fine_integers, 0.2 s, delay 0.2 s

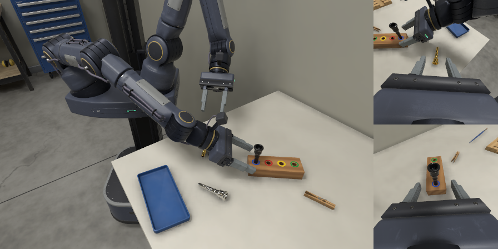R 454 480 48, 8 88 -48, 100 -9 0, 78. L 292 379 112, 77 -17 -62, -22 -98 -1, 52. Camera 923 344 544, -78 -7 -62, -5 100 -5
45400,47952,4806,-16446,-15063,-9814,7802,29236,37922,11186,27308,-3092,13231,5177

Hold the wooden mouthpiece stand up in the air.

45649,50095,2534,-16406,-15001,-9799,4502,29228,37908,11189,27301,-3093,13235,5177
